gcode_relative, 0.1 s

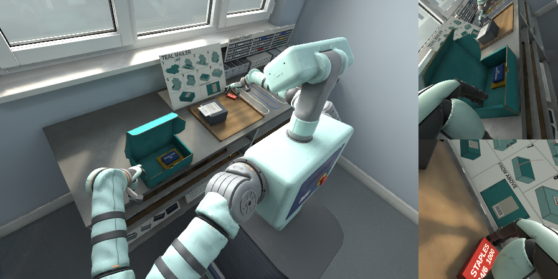R 645 -424 744, 0 0 -100, 91 42 0, 81, tips 13 -8 104, 18 85 106, 3 86 105. L 333 371 877, 0 0 -100, -64 77 0, 81, tips 13 11 103, 18 -89 104, 3 -89 105. Base. Camera -29 469 1537, 44 -50 -75, -63 -76 14

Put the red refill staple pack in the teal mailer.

T1 G91 G1 X0.0 Y0.0 Z0.0 A0.0 B0.0 C0.0 S73.7
T1 M100 (thumb) -0.1 6.9 0.4
T1 M100 (index) 0.0 -3.1 -0.7
T1 M100 (middle) -0.1 -5.2 0.0
